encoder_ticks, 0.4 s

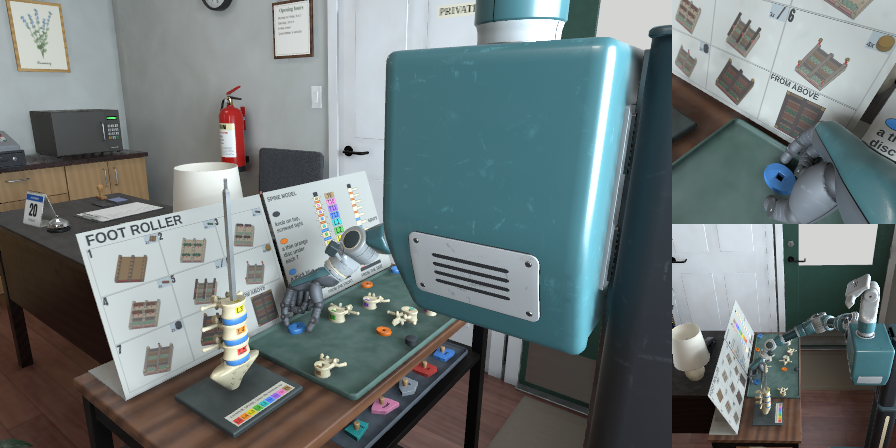R joints 39 52 -60 69 106 -35 -18, 580 -256 23, -10 43 -90, 97 24 1, 27, tips 15 18 124, 15 76 125, 6 44 74, -10 40 66, -21 39 60. Torso joints 742. Base. Camera -109 437 522, 62 -74 -27, -77 -64 -1
2496,2645,1365,2835,3259,1652,1838,27,15,18,124,15,76,125,6,44,74,-10,40,66,-21,39,60,742,0,0,2048

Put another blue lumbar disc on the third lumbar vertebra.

2496,2644,1364,2835,3258,1654,1839,19,15,24,124,15,72,125,6,44,75,-10,40,67,-21,39,60,742,0,0,2048
